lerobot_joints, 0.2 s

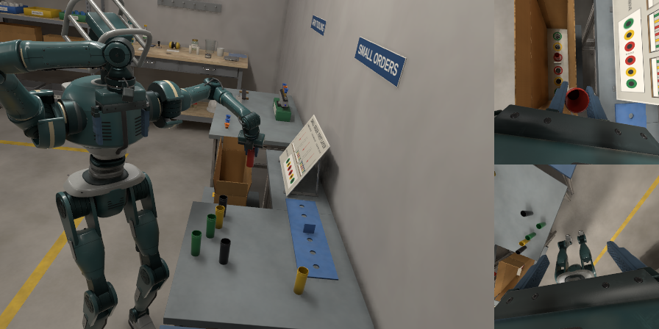R joints 142 27 -110 90 -45 97 -123, 401 -114 1301, 0 0 -100, 0 -100 0, 110. L joints 88 116 -99 122 -116 98 -49, 174 586 1004, -26 38 -89, 82 58 1, 33. Torso joints 462. Base. Camera 1239 -478 1685, -64 63 -44, 65 75 12
{"right_j1.pos": 142.3, "right_j2.pos": 27.5, "right_j3.pos": -110.3, "right_j4.pos": 90.5, "right_j5.pos": -44.9, "right_j6.pos": 97.0, "right_j7.pos": -122.5, "right_grip.pos": 100, "left_j1.pos": 87.7, "left_j2.pos": 116.2, "left_j3.pos": -98.6, "left_j4.pos": 121.5, "left_j5.pos": -115.8, "left_j6.pos": 98.1, "left_j7.pos": -48.5, "left_grip.pos": 30, "t1.pos": 462.4, "forward.pos": 0.0, "left.pos": 0.0, "turn_left.pos": 0.0}

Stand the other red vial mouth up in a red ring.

{"right_j1.pos": 142.3, "right_j2.pos": 27.5, "right_j3.pos": -110.3, "right_j4.pos": 90.5, "right_j5.pos": -44.9, "right_j6.pos": 97.0, "right_j7.pos": -122.5, "right_grip.pos": 100, "left_j1.pos": 87.7, "left_j2.pos": 116.3, "left_j3.pos": -98.6, "left_j4.pos": 121.6, "left_j5.pos": -115.8, "left_j6.pos": 98.1, "left_j7.pos": -48.5, "left_grip.pos": 0, "t1.pos": 462.4, "forward.pos": 0.0, "left.pos": 1.0, "turn_left.pos": 4.3}
